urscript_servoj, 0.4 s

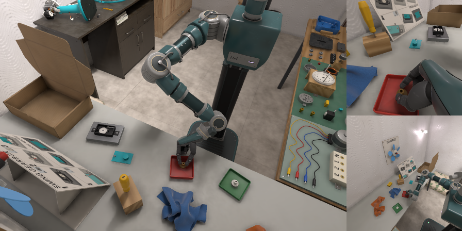R joints 83 23 -120 107 -146 99 11, 551 -89 820, 63 10 -77, 16 -99 0, 7, tips 16 30 125, 16 58 126, 6 45 63, -11 43 56, -22 41 51. Torso joints 670. Base. Camera 1000 -4 1645, -62 -20 -76, -36 93 5
servoj([1.4458, 0.4054, -2.0942, 1.8600, -2.5411, 1.7214, 0.2000])
rq_move(237)
set_thumb([0.016, 0.030, 0.125])
set_index([0.016, 0.058, 0.126])
set_middle([0.006, 0.045, 0.063])
set_ring([-0.011, 0.043, 0.056])
set_little([-0.022, 0.041, 0.051])
set_torso([0.670])
set_base([0.000, 0.000, 0.0000])

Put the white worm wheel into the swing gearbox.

servoj([1.4788, 0.3621, -2.0686, 1.9258, -2.5187, 1.7743, 0.1841])
rq_move(171)
set_thumb([0.015, 0.014, 0.125])
set_index([0.015, 0.077, 0.125])
set_middle([0.006, 0.044, 0.071])
set_ring([-0.011, 0.041, 0.062])
set_little([-0.021, 0.039, 0.057])
